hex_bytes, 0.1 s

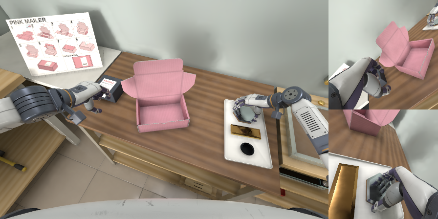R 401 639 434, -1 100 1, -73 -2 68, 93, tips 15 -8 124, 21 100 126, 4 99 125, -13 99 122, -28 102 104. L -224 455 352, 12 97 23, -44 26 -86, 28, tips 15 -17 124, 15 -76 126, 6 -44 75, -10 -41 65, -22 -39 60. Base. Head 0 55. Camera 657, 0 81 58, 100 0 0

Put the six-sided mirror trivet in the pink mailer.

8058067B38018007F22F780080080080080080080080080080080080080080D7FC800800800800800800B58800800800800800800800800800800800800800800800800800800800800
